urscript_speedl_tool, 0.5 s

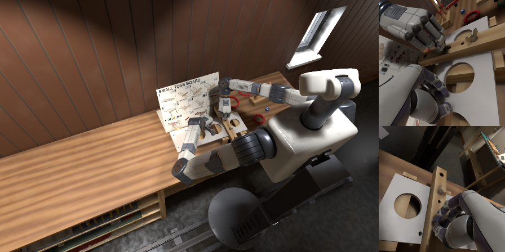R 302 1251 901, 0 100 0, 7 0 -100, 0, tips 17 38 122, 24 54 123, 4 52 122, -10 40 62, -21 39 56. L 187 1282 827, 6 99 9, -59 11 -80, 14, tips 15 -32 124, 21 -61 126, 4 -61 125, -13 -62 122, -27 -64 109. Base. Camera 1362, 5 84 55, 100 -6 0

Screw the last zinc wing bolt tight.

speedl(in_tool([-0.005, -0.001, 0.001, 0.00, 0.00, 1.15]), a=5) # right
rq_move(219) # right
set_thumb([0.001, 0.000, 0.000]) # right
set_index([-0.001, -0.002, 0.000]) # right
set_middle([-0.001, -0.004, 0.000]) # right
set_ring([0.000, 0.000, 0.002]) # right
set_little([0.000, 0.000, 0.002]) # right
speedl(in_tool([0.000, 0.000, 0.000, 0.00, 0.00, 0.00]), a=5) # left
rq_move(205) # left
set_thumb([0.000, 0.000, 0.000]) # left
set_index([0.000, 0.000, 0.000]) # left
set_middle([0.000, 0.000, 0.000]) # left
set_ring([0.000, 0.000, 0.000]) # left
set_little([0.000, 0.000, 0.000]) # left
set_base([0.000, 0.000, 0.000])
